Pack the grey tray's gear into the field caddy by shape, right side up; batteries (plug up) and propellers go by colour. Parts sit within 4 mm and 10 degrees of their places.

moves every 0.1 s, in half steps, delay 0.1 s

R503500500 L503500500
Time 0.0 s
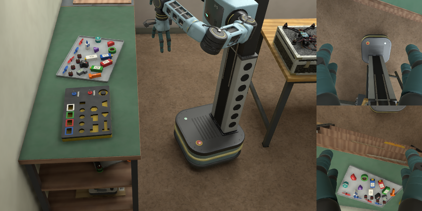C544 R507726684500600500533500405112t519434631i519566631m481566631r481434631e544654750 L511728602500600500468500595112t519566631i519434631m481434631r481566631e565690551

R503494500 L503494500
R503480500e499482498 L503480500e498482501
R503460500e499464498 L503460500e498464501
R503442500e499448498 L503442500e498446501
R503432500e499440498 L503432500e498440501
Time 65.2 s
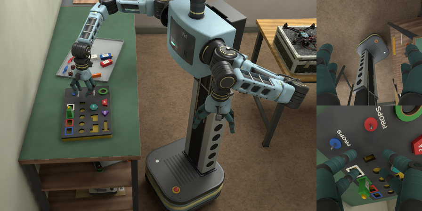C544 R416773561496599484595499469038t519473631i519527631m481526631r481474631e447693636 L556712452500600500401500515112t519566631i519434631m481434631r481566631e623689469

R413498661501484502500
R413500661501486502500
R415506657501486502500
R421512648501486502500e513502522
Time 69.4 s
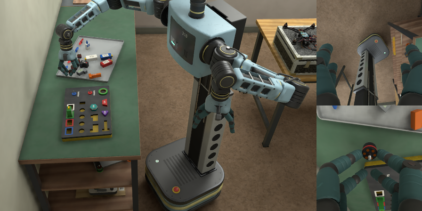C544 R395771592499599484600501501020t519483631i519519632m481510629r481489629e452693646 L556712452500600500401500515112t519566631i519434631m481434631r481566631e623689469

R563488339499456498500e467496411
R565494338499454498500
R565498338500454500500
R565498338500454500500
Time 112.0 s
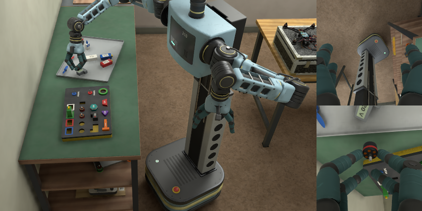C544 R401769598492594468597500477020t519484631i519520631m481510629r481491629e462692661 L555712452500600500401500515112t519566631i519434631m481434631r481566631e623689469

R536498318498510501500e435500404
R536498318498510501500e438502394
R536498318500510500500e443502384
R538496320500510500500e447500369
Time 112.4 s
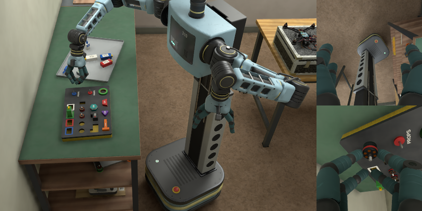C544 R407769571491594468596500473020t519484631i519520631m481510629r481491629e453692648 L556712452500600500401500515112t519566631i519434631m481434631r481566631e623689469

R538496320500510500500
R538498320498510501500
R538498320498510501500
R538500324498510501500
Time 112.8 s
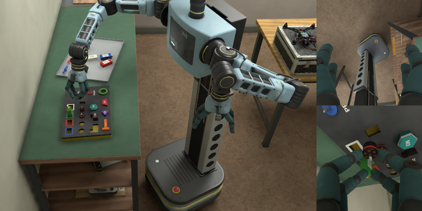C544 R412769543489594469595500468020t519484631i519520631m481510629r481491629e446693628 L556712452500600500401500515112t519566631i519434631m481434631r481566631e623689469

R534510347497508500500
R528522376497508500500
R518534421
R509542460
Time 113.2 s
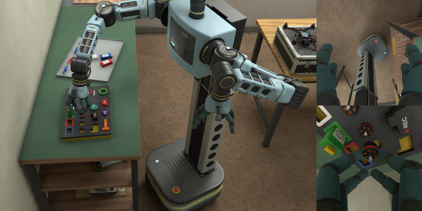C544 R418770519488594469593500463020t519484631i519520631m481510629r481491629e445696606 L556713451500600500401500515112t519566631i519434631m481434631r481566631e623689469

R504536488
R500528500
hold
hold
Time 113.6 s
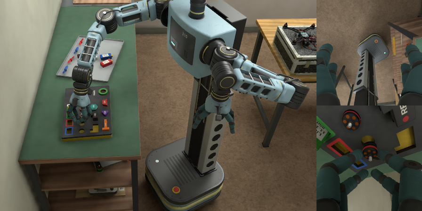C544 R419776513488594468593499462020t519484631i519520631m481510629r481491629e447699600 L556712452500600500401500515112t519566631i519434631m481434631r481566631e623689469

hold
hold
hold
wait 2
R501498504
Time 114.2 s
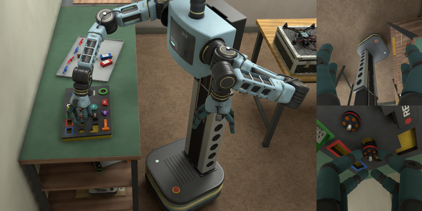C544 R419777513487594468592500462020t519484631i519520631m481510629r481491629e447700600 L556713452500600500401500515112t519566631i519434631m481434631r481566631e623689469

R499498506
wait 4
R500500503
R500502503
R498504501502500499500
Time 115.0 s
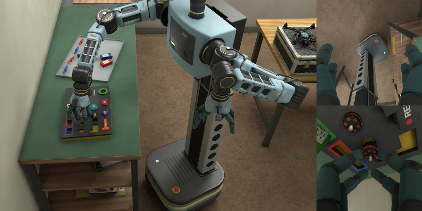C544 R418777514487594468592500462020t519484631i519520631m481510629r481491629e447700600 L556713452500600500401500515112t519566631i519434631m481434631r481566631e623689469

R500508503
R500510503
R500510503
R500510503
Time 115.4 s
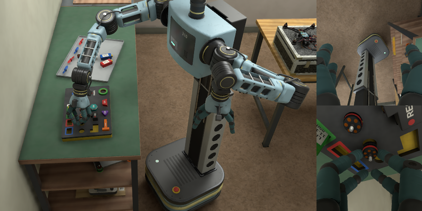C544 R418778513488594469593499462020t519484631i519520631m481510629r481491629e447700599 L556713451500600500401500515112t519566631i519434631m481434631r481566631e623689469

R501510502
R502510503
Rt500505499i500490497
hold
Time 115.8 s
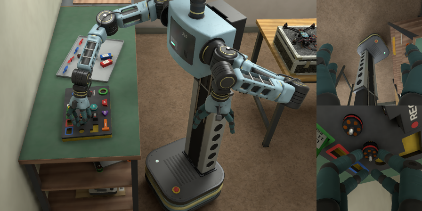C544 R418780513488594469592499462020t519484631i519520631m481510629r481491629e448701599 L556713452500600500401500515112t519566631i519434631m481434631r481566631e623689469

hold
hold
R501500502t500504499i500493498
R501502502t500501499i500498499
Rt500499500i500501500m500501500r500499500
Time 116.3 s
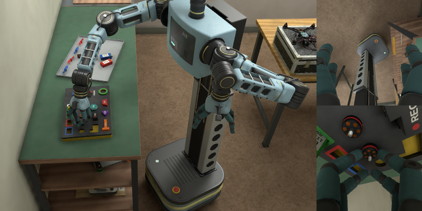C544 R418780514488594469592499462020t519483632i519519631m481510629r481491629e448702599 L556713452500600500401500515112t519566631i519434631m481434631r481566631e623689469

R501498502t500497500i500503500m500504500r500496500
R501480504t500495500i500505500m500506500r500494500
R499460508t500491500i500508500m500510502r500488502
R496438532498502501500t500494500i500503500m500510502r500489502
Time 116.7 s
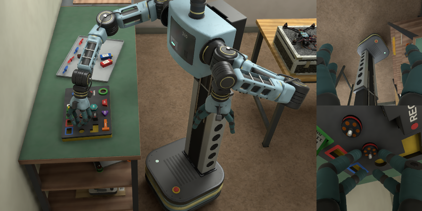C544 R418780514488594469592499462028t519479632i519523631m481514629r481487629e448702599 L556713451500600500401500515112t519566631i519434631m481434631r481566631e623689469

R490426563498504501500t500497500m500508502r500491502
R483434605500506500500t500500499i500498500m500505501e482450603
R479450637500508500500
R473470660500508500500
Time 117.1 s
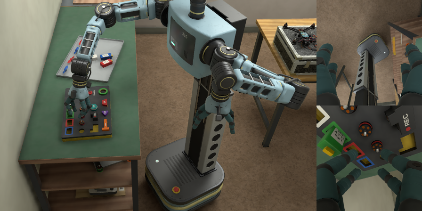C544 R416770523486594469592500460034t519475631i519525632m481523631r481477631e445696608 L556713451500600500401500515112t519566631i519434631m481434631r481566631e623689469

R472484669499510498500m500501500r500499500
R471492674500510497500
R472498676502510499500
R472500676502510499500
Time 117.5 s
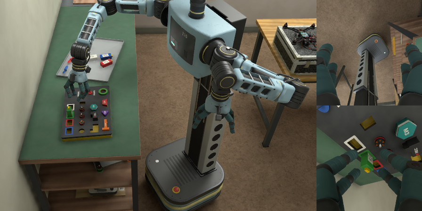C544 R411767547485594469590500455034t519475631i519525631m481524631r481476631e446692629 L556712452500600500401500515112t519566631i519434631m481434631r481566631e623689469

R472500676502510499500
R472500676500510500500
R472500676500510500500
R472500676500510500500
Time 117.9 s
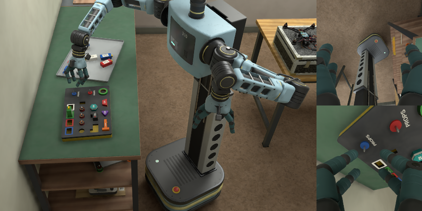C544 R406767573484594470587499451033t519475631i519525631m481524631r481476631e453691649 L556712452500600500401500515112t519566631i519434631m481434631r481566631e623689469

R472500676502510499500
R472500676503512500500
R472500676501512502500
R472500673501512502500
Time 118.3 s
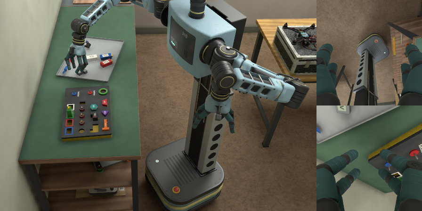C544 R401767599482594471584499446033t519475631i519525631m481524631r481476631e463691663 L556712452500600500401500515112t519566631i519434631m481434631r481566631e623689469

R472500673500510500500
R472502673500510500500
R472508673500510500500
R474522665501510502500
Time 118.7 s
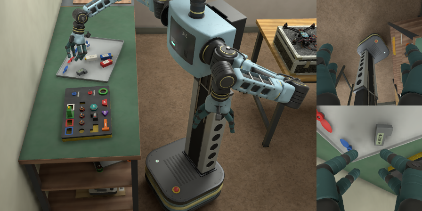C544 R397767625481594472581499442033t519475631i519525631m481524631r481476631e472691671 L556712452500600500401500515112t519566631i519434631m481434631r481566631e623689469

R476538651501510502500
R480552619
R486558585
R493552549503504500500
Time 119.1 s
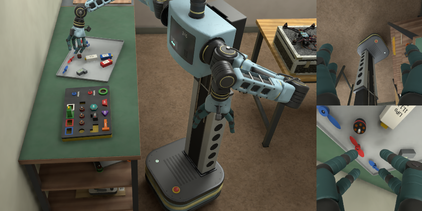C544 R393773647479594472579499438033t519475631i519525631m481524631r481476631e474691672 L556712452500600500401500515112t519566631i519434631m481434631r481566631e623689469

R497540524
R501524509
R502512503
hold
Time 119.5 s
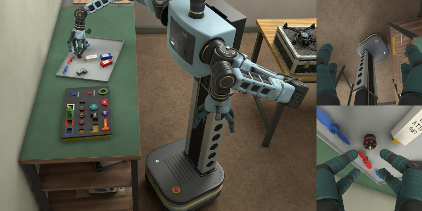C544 R392779651479594473578500437033t519475631i519525631m481524631r481476631e471693670 L555712452500600500401500515112t519566631i519434631m481434631r481566631e623689469

hold
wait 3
R503498498
R504498495
hold
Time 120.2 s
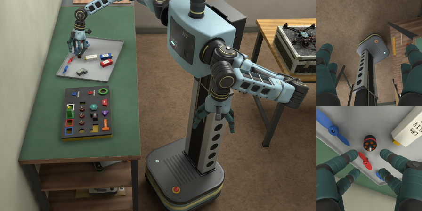C544 R392780651479594474578500437033t519475631i519525631m481524631r481476631e471693670 L555712452500600500401500515112t519566631i519434631m481434631r481566631e623689469

hold
hold
hold
R503512500
R503524500
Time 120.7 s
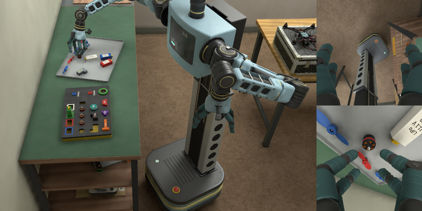C544 R392780651479594474578500437033t519475631i519525631m481524631r481476631e471693670 L555712452500600500401500515112t519566631i519434631m481434631r481566631e623689469

R503530500
R501528502
R503518500
R502510499
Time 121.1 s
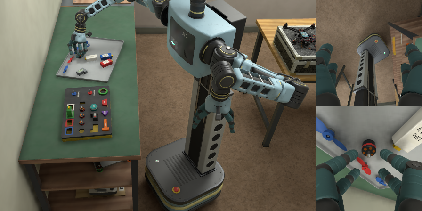C544 R392784651479594473578500437033t519475631i519525631m481524631r481476631e470694669 L555712452500600500401500515112t519566631i519434631m481434631r481566631e623689469

hold
hold
hold
R503500500t500505500i500493499m500494500r500506500
R503502500t500511500i500487499m500488500r500512500
